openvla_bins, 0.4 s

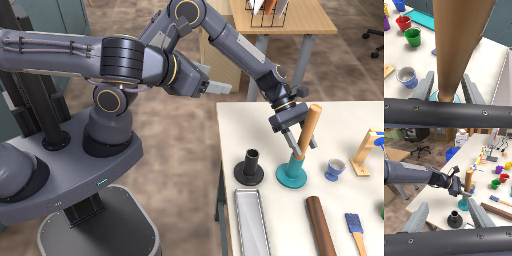R 48 -105 686, 73 4 68, 53 60 -60, 69. L 320 57 904, 41 91 -10, -87 36 -35, 48. Camera 825, 0 -71 -70

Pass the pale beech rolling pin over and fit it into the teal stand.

128 128 128 128 128 128 161 127 127 129 128 128 128 161
